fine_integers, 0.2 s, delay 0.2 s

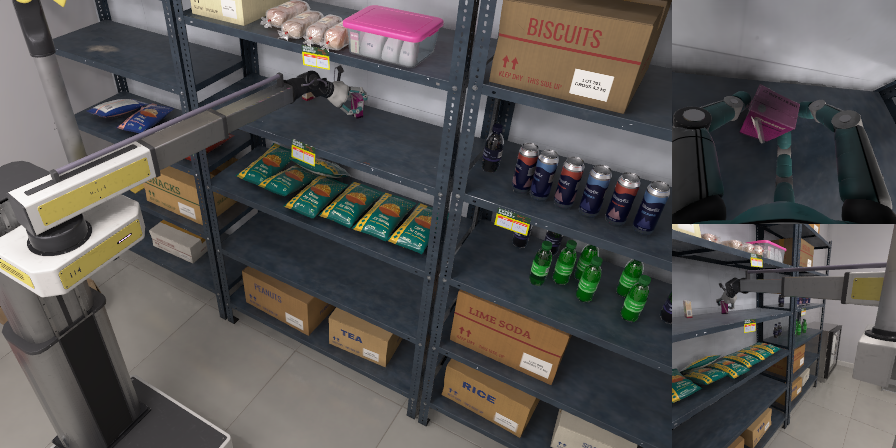R 306 1124 1318, 42 75 -51, 87 -49 0, 49, tips 0 -50 147, 21 12 146, -20 12 146. Camera 1308 -605 2312, -42 66 -62, 84 54 0
30599,112445,131785,-20386,-11895,-11632,4916,0,-4966,14663,2109,1192,14632,-2044,1230,14632

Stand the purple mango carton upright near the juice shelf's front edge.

30592,112450,131784,-20385,-11895,-11632,4011,0,-4974,14659,1471,890,14637,-1431,816,14645
